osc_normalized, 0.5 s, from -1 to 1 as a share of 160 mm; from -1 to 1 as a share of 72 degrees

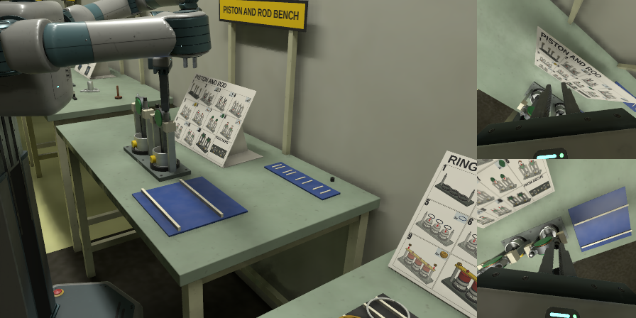R 417 79 243, 0 0 -100, -4 -100 0, 12. L 499 384 326, 0 -1 -100, 96 -29 0, 26. Base. Camera 515 -1264 604, 10 92 -38, 99 -10 1

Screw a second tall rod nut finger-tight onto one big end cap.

[-0.005, -0.002, -0.003, 0.003, 0.000, -0.793, 1.00, 0.000, 0.000, 0.000, 0.000, 0.000, 0.000, 0.59, 0.000, 0.000, 0.000]
